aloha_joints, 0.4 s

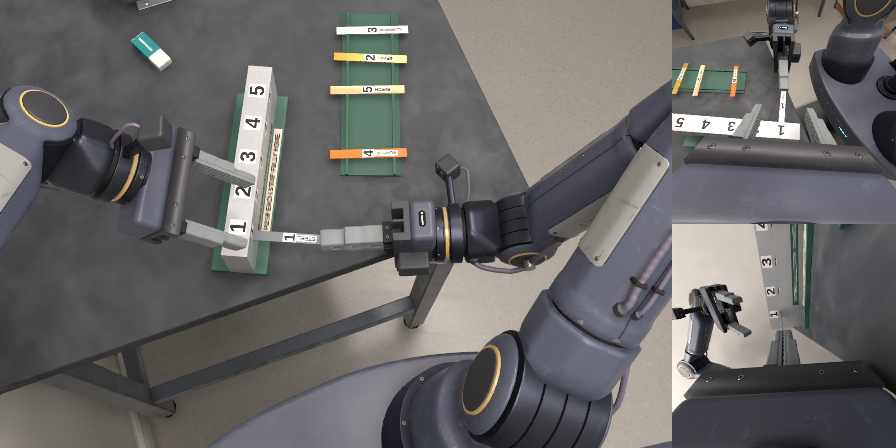R joints 41 35 6 142 77 64 86, 318 -98 58, 38 92 -9, -4 -8 -100, 1. L joints -21 27 -6 102 33 70 64, 364 -11 140, -35 -66 -67, -88 47 0, 62. Torso joints 453. Camera 73 -10 844, 31 -12 -94, -40 -92 -1
[-0.361, 0.471, -0.111, 1.781, 0.568, 1.229, 1.120, 0.56, 0.708, 0.616, 0.104, 2.475, 1.339, 1.110, 1.502, 0.01, 0.453]

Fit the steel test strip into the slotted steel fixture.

[-0.361, 0.471, -0.111, 1.781, 0.568, 1.229, 1.120, 0.56, 0.695, 0.666, 0.124, 2.465, 1.376, 1.105, 1.464, 0.00, 0.452]
